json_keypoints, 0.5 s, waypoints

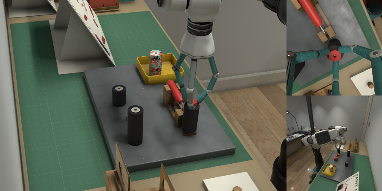R 404 4 128, 1 0 -100, -47 88 0, 23, tips 0 -17 199, 19 5 199, -12 11 199. Camera 825 937 831, -25 -79 -56, -96 28 2
{"arm": {"points": [402.8, 4.5, 248.4, 413.8, -14.5, 128.5, 393.6, 23.2, 128.3], "thumb": [0.0, -17.1, 199.0], "index": [18.7, 5.0, 198.9], "middle": [-12.4, 11.4, 198.7]}}

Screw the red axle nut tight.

{"arm": {"points": [403.0, 4.6, 281.7, 418.6, -23.3, 161.8, 389.2, 32.3, 161.6], "thumb": [0.0, -30.2, 199.0], "index": [28.1, 13.7, 199.1], "middle": [-25.0, 16.4, 198.8]}}
